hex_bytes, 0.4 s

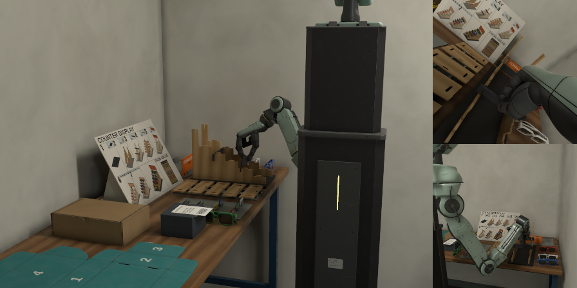R 120 549 2272, -7 100 2, -95 -8 31, 0, tips 19 43 148, 30 63 150, 9 62 149, -14 52 67. Base. Camera 656, 0 21 98, 100 1 0

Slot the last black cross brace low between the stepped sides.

80986686181B805772FFF800800800800800800800800800800800800800800800
